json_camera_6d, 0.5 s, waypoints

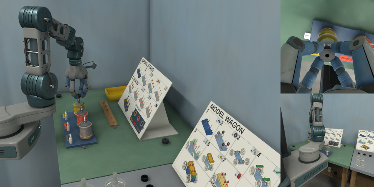R -315 4 1573, 0 92 39, -25 38 -89, 26, tips 0 -22 156, 22 0 157, 0 23 157, -23 0 157. Base. Camera 1544, 0 -92 -39
{"arm": {"position": [-0.315, 0.004, 1.573], "rotation": [0.970, 0.093, -0.227, -0.245, 0.375, -0.894], "gripper": 0.026, "thumb": [0.000, -0.022, 0.156], "index": [0.022, 0.000, 0.157], "middle": [0.000, 0.023, 0.157], "ring": [-0.023, 0.000, 0.157]}, "base": [0.000, 0.000, 0.000]}

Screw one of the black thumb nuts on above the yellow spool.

{"arm": {"position": [-0.314, 0.003, 1.573], "rotation": [0.989, -0.060, 0.136, 0.148, 0.381, -0.912], "gripper": 0.035, "thumb": [0.000, -0.026, 0.157], "index": [0.026, 0.000, 0.157], "middle": [0.000, 0.027, 0.157], "ring": [-0.027, 0.000, 0.157]}, "base": [0.000, 0.000, 0.000]}
